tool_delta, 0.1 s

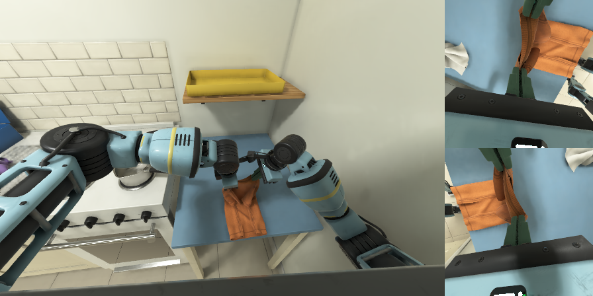R 130 470 378, -31 92 24, -15 -30 94, 2. L 29 472 360, 10 94 31, 14 30 -94, 3. Base. Head -3 40. Camera 1448, 0 64 76, 100 0 0

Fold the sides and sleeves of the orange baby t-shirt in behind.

R490513501499500501498 L509486506500500501497 B486503502
